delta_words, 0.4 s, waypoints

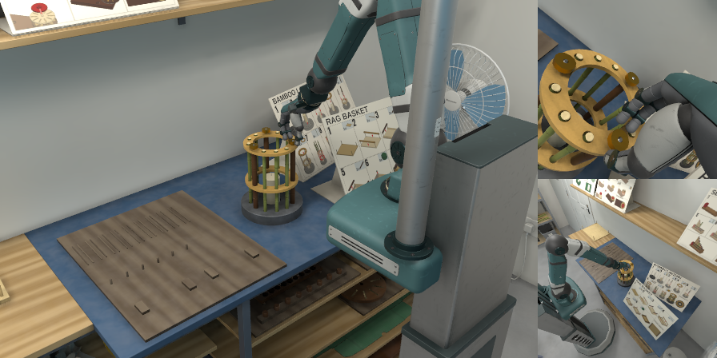R 56 664 1442, 0 100 1, -51 -1 86, 33, tips 15 23 124, 24 71 125, 6 71 126. Base. Camera 1764, -1 48 88, 100 2 0

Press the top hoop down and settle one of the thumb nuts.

R down 5 tipaway 4 ccw 10 tipright 6 open 1t500500500i500500500m501500499 B501500500
